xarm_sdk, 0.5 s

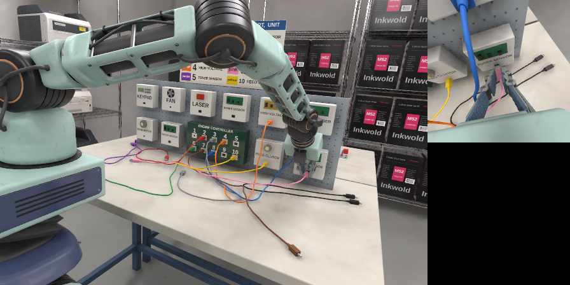R 651 -407 79, 70 -2 -71, -2 -100 1, 15. Base. Camera -257 -544 369, 85 46 -24, 49 -87 7
arm.set_servo_cartesian([650.7, -407.0, 78.5, 179.0, -44.6, -0.5])
arm.set_gripper_position(92)
base.move(0.0, 0.0, 0.0)

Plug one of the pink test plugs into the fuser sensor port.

arm.set_servo_cartesian([664.5, -407.3, 78.4, 178.9, -44.7, -0.4])
arm.set_gripper_position(0)
base.move(-0.2, 0.0, 0.0)
